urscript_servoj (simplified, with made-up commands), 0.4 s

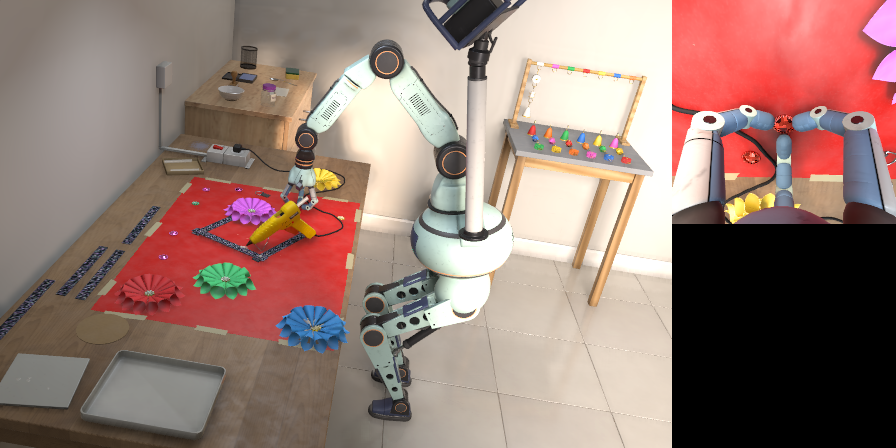R joints -3 26 111 -1 31 32, 432 21 751, 1 0 -100, 88 -47 1, 22, tips 0 -20 132, 16 10 131, -16 9 132. Torso joints 158. Base. Camera 225 2013 1722, 3 -89 -45, -99 -10 13
servoj([-0.0460, 0.4568, 1.9455, -0.0165, 0.5364, 0.5502])
rq_move(215)
set_thumb([0.000, -0.020, 0.132])
set_index([0.016, 0.010, 0.131])
set_middle([-0.016, 0.009, 0.132])
set_torso([0.158])
set_base([0.000, 0.000, 0.0000])

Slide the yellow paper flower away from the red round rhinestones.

servoj([-0.0287, 0.4571, 1.9476, -0.0097, 0.5341, 0.5274])
rq_move(210)
set_index([0.018, 0.010, 0.133])
set_middle([-0.018, 0.010, 0.133])
